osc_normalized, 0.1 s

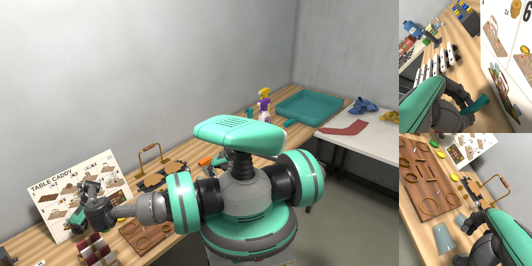R 432 -23 161, 6 -3 -100, 52 85 0, 45, tips 15 17 125, 24 77 126, 7 77 125, -10 40 66, -22 39 59. L 372 664 57, -4 -3 -100, 58 -82 0, 9, tips 15 -33 124, 24 -58 125, 7 -56 125, -10 -40 58, -21 -40 52. Base. Camera -636 243 1100, 84 -15 -52, -21 -97 -7

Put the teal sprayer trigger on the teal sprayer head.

[0.000, 0.000, 0.000, 0.000, 0.000, 0.000, 0.06, 0.000, 0.000, 0.000, 0.000, 0.000, 0.000, 0.000, 0.000, 0.000, 0.000, 0.000, 0.000, 0.000, 0.000, 0.000, 0.042, -0.097, 0.083, 0.004, -0.002, -0.194, 1.00, 0.000, 0.000, 0.000, 0.000, 0.000, 0.000, 0.000, 0.000, 0.000, -0.003, -0.005, -0.006, 0.000, 0.000, 0.000, 0.000, 0.000, 0.000]
